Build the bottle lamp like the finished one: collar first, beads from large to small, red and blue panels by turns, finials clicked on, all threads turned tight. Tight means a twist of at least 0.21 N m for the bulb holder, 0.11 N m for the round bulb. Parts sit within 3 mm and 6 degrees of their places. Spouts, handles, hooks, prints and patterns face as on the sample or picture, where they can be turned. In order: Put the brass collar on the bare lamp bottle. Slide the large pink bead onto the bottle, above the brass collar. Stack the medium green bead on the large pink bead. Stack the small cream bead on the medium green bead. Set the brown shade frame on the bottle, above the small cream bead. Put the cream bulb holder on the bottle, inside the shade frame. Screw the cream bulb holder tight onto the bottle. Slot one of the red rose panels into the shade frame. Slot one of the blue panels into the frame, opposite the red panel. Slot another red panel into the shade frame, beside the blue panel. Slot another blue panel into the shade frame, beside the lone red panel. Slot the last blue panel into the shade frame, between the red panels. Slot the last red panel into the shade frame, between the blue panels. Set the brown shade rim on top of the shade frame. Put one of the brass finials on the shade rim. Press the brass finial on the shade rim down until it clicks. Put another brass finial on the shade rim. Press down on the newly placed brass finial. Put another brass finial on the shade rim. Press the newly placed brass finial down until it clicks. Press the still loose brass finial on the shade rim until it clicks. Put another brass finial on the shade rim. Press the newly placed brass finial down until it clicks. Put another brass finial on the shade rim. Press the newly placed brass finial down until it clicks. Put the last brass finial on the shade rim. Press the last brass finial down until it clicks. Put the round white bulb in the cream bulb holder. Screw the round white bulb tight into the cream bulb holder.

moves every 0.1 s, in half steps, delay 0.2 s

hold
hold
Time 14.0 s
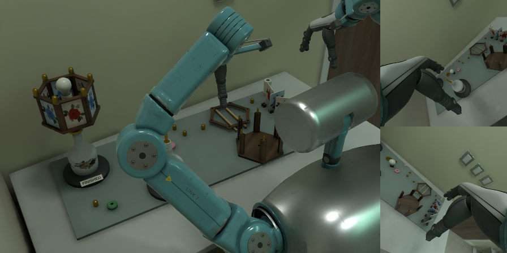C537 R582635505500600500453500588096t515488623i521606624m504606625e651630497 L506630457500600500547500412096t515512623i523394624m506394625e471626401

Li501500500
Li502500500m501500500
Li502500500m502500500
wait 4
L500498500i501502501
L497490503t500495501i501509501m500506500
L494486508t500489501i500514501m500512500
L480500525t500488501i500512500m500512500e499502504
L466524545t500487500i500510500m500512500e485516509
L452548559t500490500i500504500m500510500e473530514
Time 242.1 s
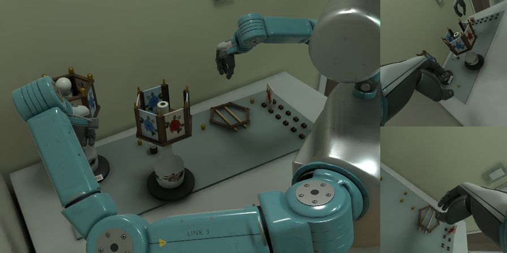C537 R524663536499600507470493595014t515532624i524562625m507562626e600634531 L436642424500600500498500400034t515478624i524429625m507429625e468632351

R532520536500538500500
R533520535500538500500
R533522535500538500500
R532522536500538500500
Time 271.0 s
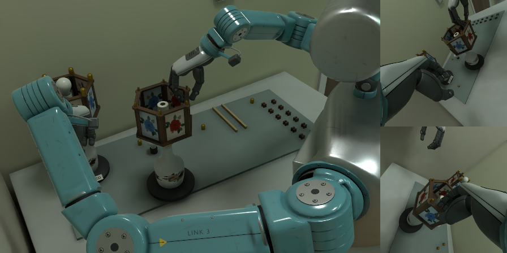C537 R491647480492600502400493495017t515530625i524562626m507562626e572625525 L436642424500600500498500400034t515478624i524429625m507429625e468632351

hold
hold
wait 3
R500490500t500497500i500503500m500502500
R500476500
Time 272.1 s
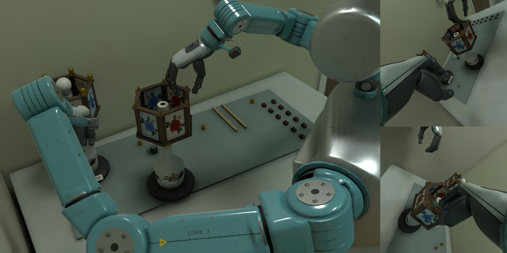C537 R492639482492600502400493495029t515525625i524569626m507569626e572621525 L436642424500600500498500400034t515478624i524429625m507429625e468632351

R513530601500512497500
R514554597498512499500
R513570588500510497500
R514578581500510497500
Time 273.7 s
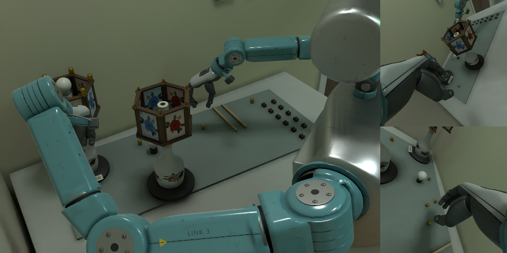C537 R502700544500600500403500526029t515524625i524569626m507569626e596644529 L436642424500600500498500400034t515478624i524429625m507429625e468632351

R502550517
R501530508
R500514503
hold
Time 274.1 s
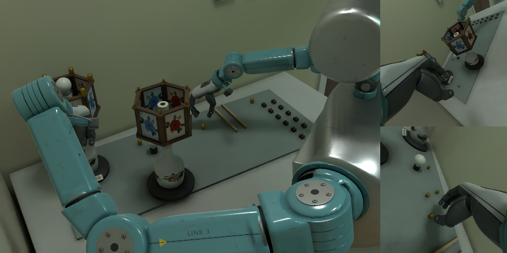C537 R502711548500600500404500529029t515524625i524569626m507569626e594648527 L436642424500600500498500400034t515478624i524429625m507429625e468632351

R500502500
Re497492503
hold
hold
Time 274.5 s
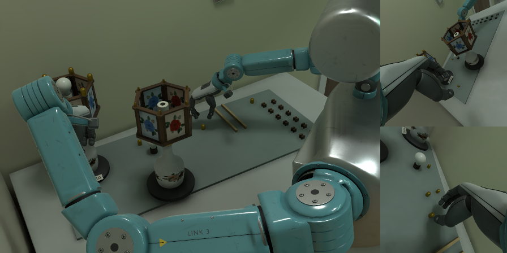C537 R502712548500600500404500529029t515524625i524569626m507569626e594648527 L436642424500600500498500400034t515478624i524429625m507429625e468632351

hold
R500506500
R500516500
R500530500
R500538503
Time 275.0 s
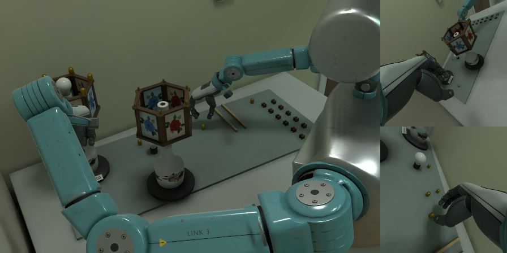C537 R502713549500600500404500529029t515524625i524569626m507569626e594648527 L436642424500600500498500400034t515478624i524429625m507429625e468632351

R500540503
R500538500
R500530500
R500522500
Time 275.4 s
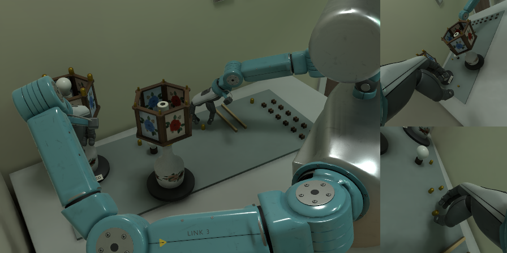C537 R502722549500600500404500529029t515524625i524569626m507569626e592652525 L436642424500600500498500400034t515478624i524429625m507429625e468632351

hold
hold
hold
Rt500506500i500494500m500494500
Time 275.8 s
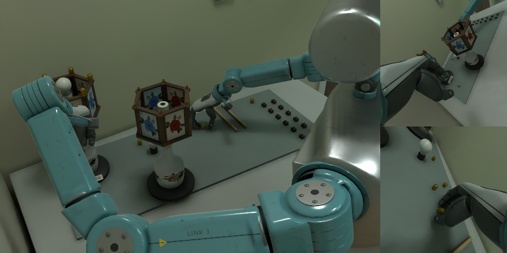C537 R502725549500600500404500529029t515524625i524569626m507569626e591653525 L436642424500600500498500400034t515478624i524429625m507429625e468632351

R500500500
Rt500506500i500494500m500494500
Rt500505500i500494500m500494500
Rt500505500i500494500m500494500
Rt500505500i500493500m500494500
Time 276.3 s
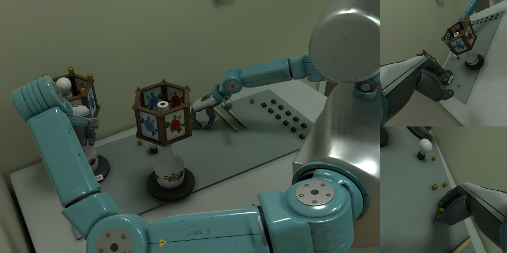C537 R502725549500600500404500529017t515531625i524562626m507562626e591653525 L436642424500600500498500400034t515478624i524429625m507429625e468632351

Rt500505499i500493499m500493499
Rt500500499i500498499m500493499
Rt500505498i499497498m500498498
Rt501511497i499496499m499498498
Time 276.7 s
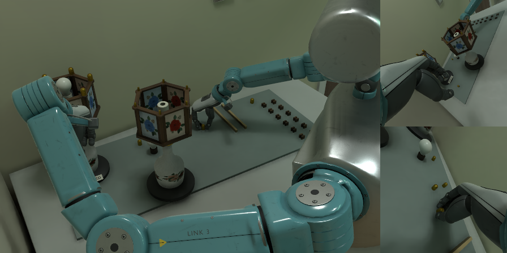C537 R502724549500600500404500529007t515533625i525556626m507556626e591653525 L436642424500600500498500400034t515478624i524429625m507429625e468632351

hold
Rt501509498i499496499
Ri498495498m500496498
hold
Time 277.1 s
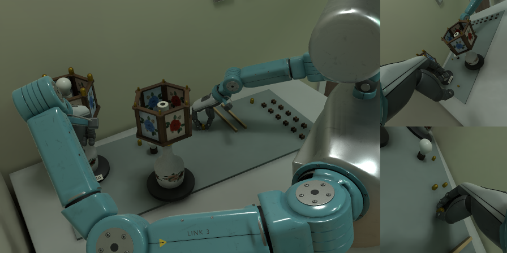C537 R502725549500600500404500529006t515535624i525556626m506556626e591653525 L436642424500600500498500400034t515478624i524429625m507429625e468632351

hold
hold
hold
R500492500t501509497
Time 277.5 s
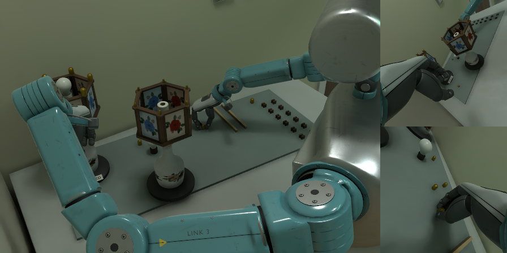C537 R502725549500600500404500529006t515535624i524556626m506556625e591653525 L436642424500600500498500400034t515478624i524429625m507429625e468632351

R500484500i499494498
R499470502
R495456496
R486440491
R476426485
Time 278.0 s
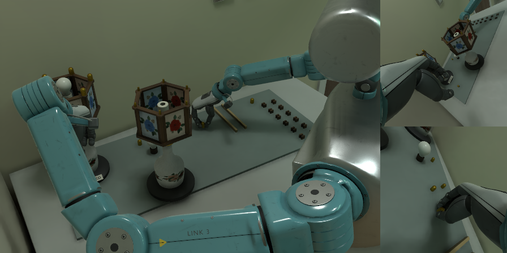C537 R502720549500600500404500529005t515536624i524556626m506556625e593651526 L436642424500600500498500400034t515478624i524429625m507429625e468632351

R463418475
R454416465t500509497m500495498
R449416458e460468501
R447416457t500510497
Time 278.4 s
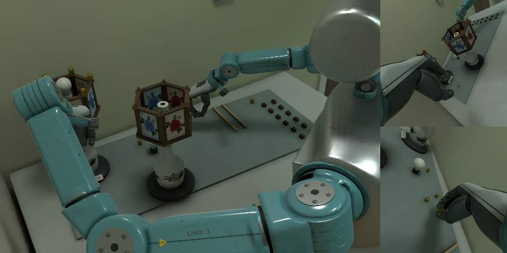C537 R495702544500600500404500529005t515536624i524556626m507556625e589646527 L436642424500600500498500400034t515478624i524429625m507429625e468632351

R448416453i498493498
R451418450
R453418447
R455418445
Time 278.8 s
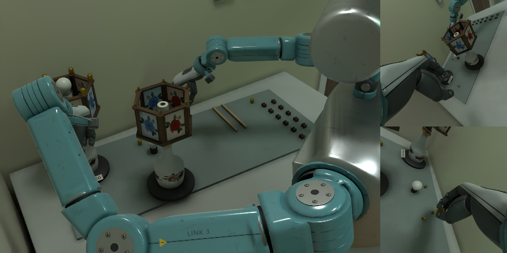C537 R484685534500600500404500529005t515536624i524556626m507556625e580639526 L436642424500600500498500400034t515478624i524429625m507429625e468632351

R456418443
R459418443
R460418442e451456478
R462418438e451452475
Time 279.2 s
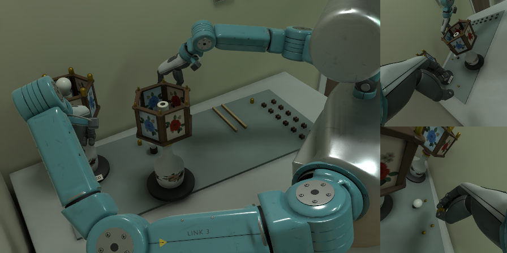C537 R476670524500600500404500529005t515536624i524556626m507556625e569633523 L436642424500600500498500400034t515478624i524429625m507429625e468632351

R465420438
R468422435
R467422432
R469424431
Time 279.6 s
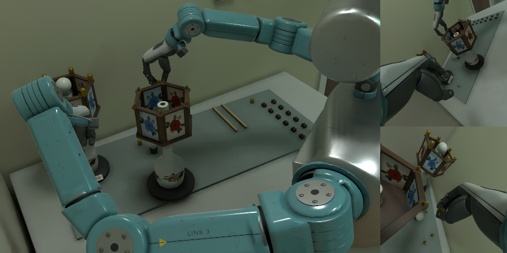C537 R468653511500600500404500529005t515536624i524556626m507556625e559623517 L436642424500600500498500400034t515478624i524429625m507429625e468632351

R472434433
R475450439
R480474448
R486496460
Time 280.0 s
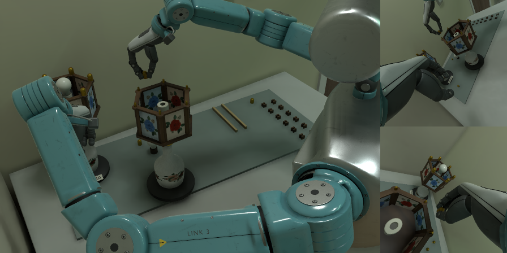C537 R462638497500600500404500529005t515536624i524556626m507556625e550615508 L436642424500600500498500400034t515478624i524429625m507429625e468632351

R492510478
R496514492
R498510499
R500504500
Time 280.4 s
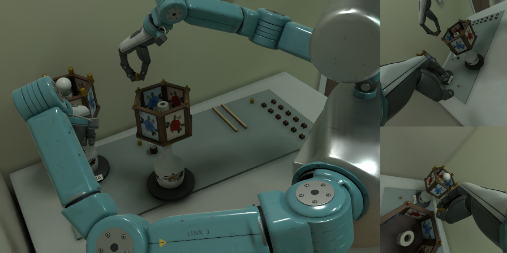C537 R459637490500600500404500529005t515536624i524556626m507556625e547615505 L436642424500600500498500400034t515478624i524429625m507429625e468632351

hold
hold
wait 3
R500504500502500501500
R500508500503500503500
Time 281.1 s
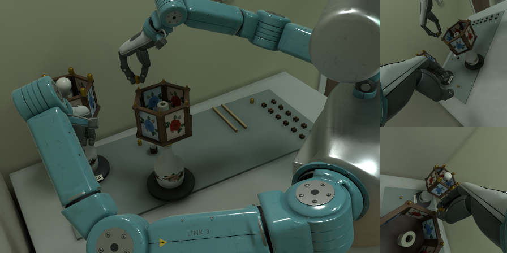C537 R459638490500600500404500529005t515536624i524556626m507556625e547615505 L436642424500600500498500400034t515478624i524429625m507429625e468632351

R500514500503500503500e505504507
R501518498502500504500e505504509
R500516500
R500516500
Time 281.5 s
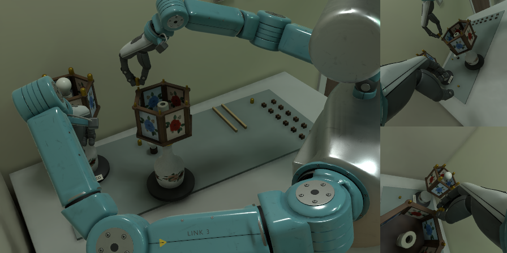C537 R459641490497600502404497529005t515536624i524556626m507556625e548616507 L436642424500600500498500400034t515478624i524429625m507429625e468632351

R500514500
R500514500
R500508500
hold
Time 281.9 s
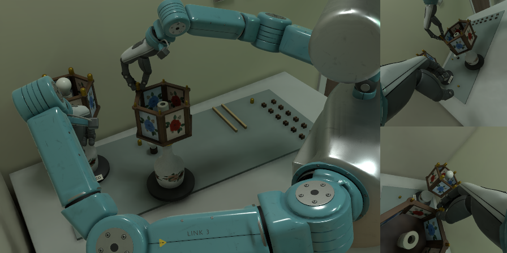C537 R459644490497600502404497529005t515536624i524556626m507556625e549618507 L436642424500600500498500400034t515478624i524429625m507429625e468632351

hold
Rt501505499i499496499m500498499
Rt501500500i500500501m500499500
Rt500499500i500501500m500501500
Rt500499500i500501499m500502500
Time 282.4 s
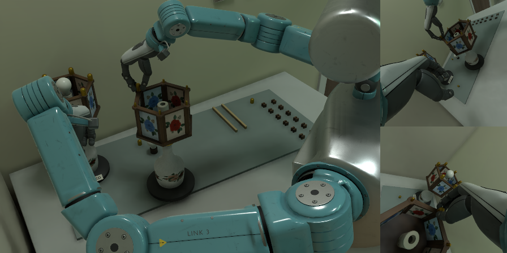C537 R459644490497600502404497529006t515535624i524557627m507556626e549618507 L436642424500600500498500400034t515478624i524429625m507429625e468632351

Rt500498500i500502499m500503500
Rt500497500i500503500m500503500
Rt500492500i499511500m500510500
Rt500494500i499508500m500508500
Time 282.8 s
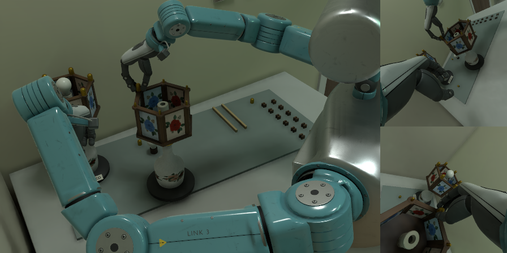C537 R459644490497600502404497529012t515532624i524559626m507559626e549618507 L436642424500600500498500400034t515478624i524429625m507429625e468632351

Rt500497500i500505499
hold
hold
hold
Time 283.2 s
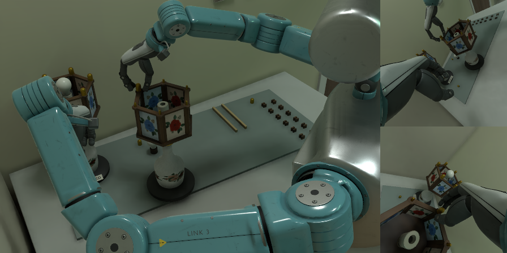C537 R459644490497600502404497529025t515527624i524567625m507567626e549618507 L436642424500600500498500400034t515478624i524429625m507429625e468632351

R500494500
R500486500
R492476504498500499500
R480468509494500498500
R473474511491500498500
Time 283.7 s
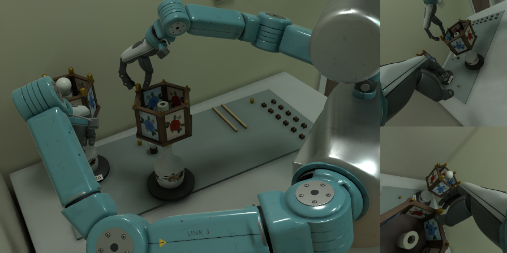C537 R458640490498600501404497529025t515527624i524567625m507567626e548617506 L436642424500600500498500400034t515478624i524429625m507429625e468632351

R474494510491500498500
R482512509493500499500
R493522505
R500528503
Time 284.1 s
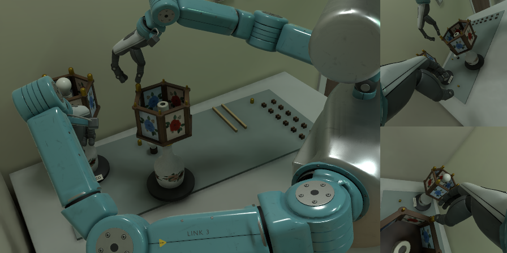C537 R453639492499600495404500529025t515527624i524567625m507567626e545615502 L436642424500600500498500400034t515478624i524429625m507429625e468632351

R500536503t500501500
R499538504
R499538504
R496532505t500499501
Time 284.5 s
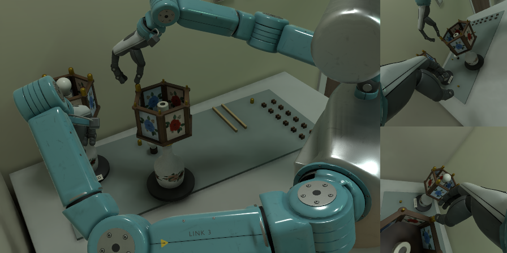C537 R454639491498600494404500529024t515528624i524567625m507567626e545615502 L437642423500600500498500400034t515478624i524429625m507429625e468632351

R495522503
R495506503
R495484503
R496468502
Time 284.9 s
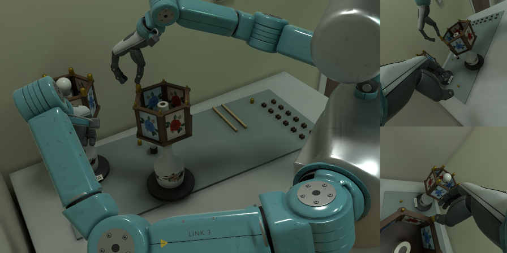C537 R454639492500600494404501529025t515527625i524567625m507567626e545615502 L436643424500600500498500400034t515478624i524429625m507429625e468633351

R498464499
R501478498
R500490500
hold
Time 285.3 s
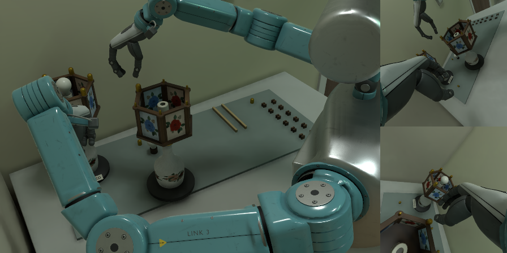C537 R453633492499600495404500529025t515527625i524567625m507567626e544612500 L436642424500600500498500400034t515478624i524429625m507429625e468632351

hold
hold
hold
hold
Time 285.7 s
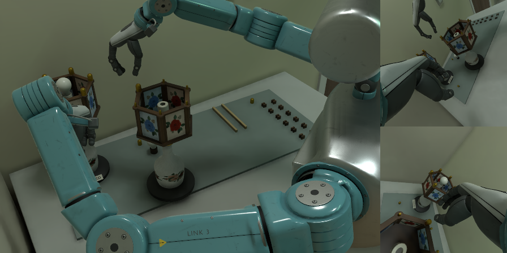C537 R453633492499600495404500529025t515527625i524567625m507567626e544611500 L436642424500600500498500400034t515478624i524429625m507429625e468632351

R500492503t500497500i500503500m500502500
R505484507
R515496523500498500500i500502500
R527522543500496500500
R536554557500494500500e545536559
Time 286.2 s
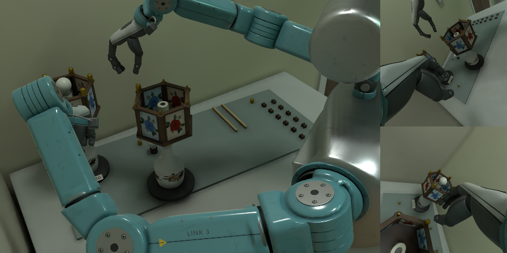C537 R454631493499600495404500529029t515525625i524569625m507569626e545611501 L436642424500600500498500400034t515478624i524429625m507429625e468632351

R540574561503492500500
R540586561503492500500
R539588560501490498500
R537590559501490498500
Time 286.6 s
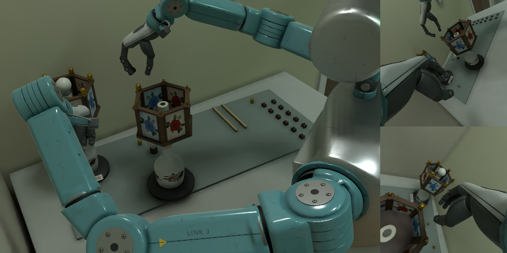C537 R463645506499600497403500524030t515524625i524569625m507569626e555620513 L436642424500600500498500400034t515478624i524429625m507429625e468632351

R539592557500492500500
R539592557500492500500
R537592556501492498500
R535592555503492500500e545538518
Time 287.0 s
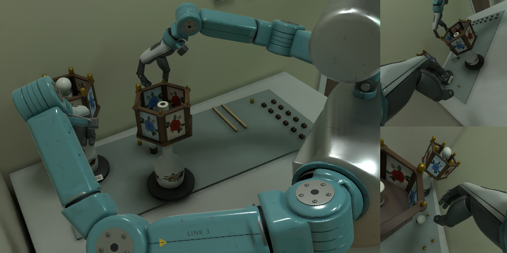C537 R471664518499600497401500517030t515524625i524569625m507569626e566632521 L436642424500600500498500400034t515478624i524429625m507429625e468632351

R535594552503492500500e540536514
R535594552503490500500e536536509
R534596551500490500500
R532596549500492500500
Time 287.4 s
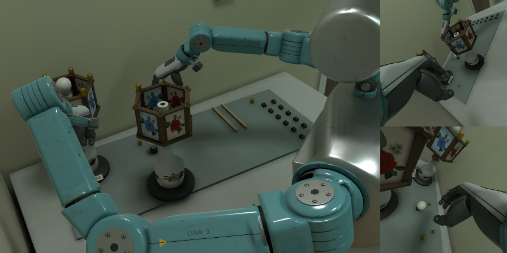C537 R477682528500600499401500512030t515524625i524569625m507569626e574640524 L436642424500600500498500400034t515478624i524429625m507429625e468632351

R530598545503492500500
R523588535503494500500
R515576523502496501500
R507552513
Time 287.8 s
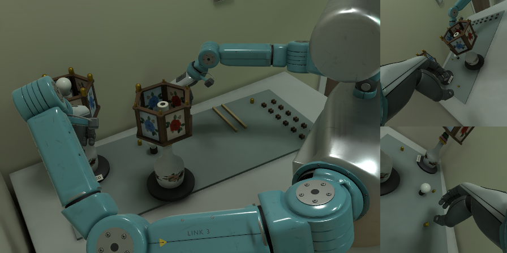C537 R484702538500600500400500505030t515524625i524569625m507569626e578648522 L436642424500600500498500400034t515478624i524429625m507429625e468632351

R503532505500498500500
R500514500
R500506500
hold
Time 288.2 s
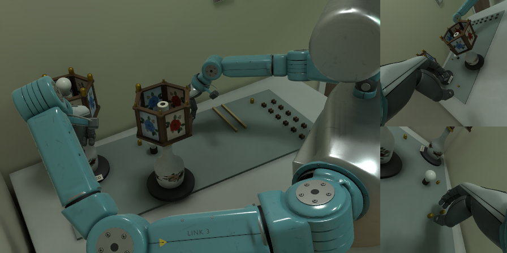C537 R486712540500600500400500503030t515524625i524569625m507569626e577652521 L436642424500600500498500400034t515478624i524429625m507429625e468632351

R500500500
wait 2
R500508500
R500516500
R500528500
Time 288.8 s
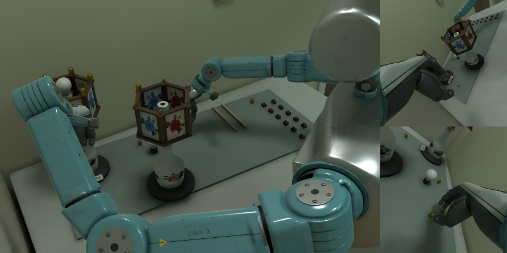C537 R486713540500600500400500503030t515524625i524569625m507569626e577652520 L436642424500600500498500400034t515478624i524429625m507429625e468632351

R502538501
R500544500
R500540500
R500528500
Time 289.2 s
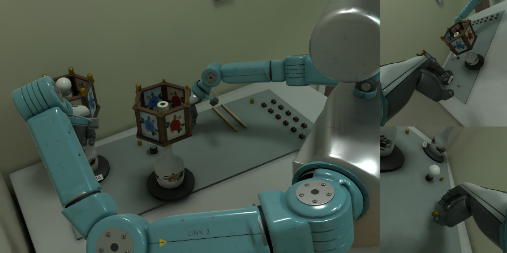C537 R486720541500600500400500503030t515524625i524569625m507569626e575655518 L436642424500600500498500400034t515478624i524429625m507429625e468632351

R500520500
R500510500
R500504500
hold
